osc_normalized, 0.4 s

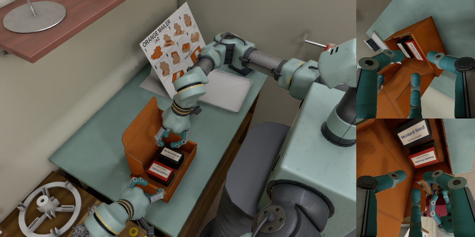R 440 16 188, 21 22 -95, -62 78 5, 31, tips 0 -27 146, 19 11 146, -19 11 146. L 407 175 127, 3 -73 -68, -3 68 -73, 44, tips 0 30 146, 26 -15 147, -26 -15 146. Base. Camera 137 451 933, 33 -55 -76, -86 -51 -1

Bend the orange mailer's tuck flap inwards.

[-0.020, 0.065, 0.209, 0.126, -0.220, 0.491, 0.57, 0.000, 0.018, 0.006, 0.019, 0.009, 0.008, -0.019, 0.010, 0.008, 0.005, -0.075, -0.099, 0.076, 0.009, -0.002, 0.38, 0.000, 0.000, 0.000, 0.000, 0.000, 0.000, 0.000, 0.000, 0.000, 0.000, 0.000, 0.000]
